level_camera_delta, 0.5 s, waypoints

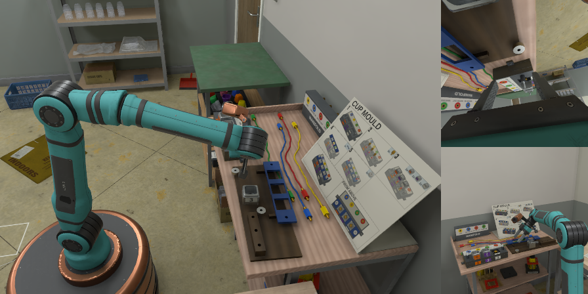R 78 702 868, -4 74 68, -100 0 -6, 72. Camera 1671, 0 61 79, 100 0 0

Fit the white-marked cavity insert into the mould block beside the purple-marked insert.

R523522372499506500500
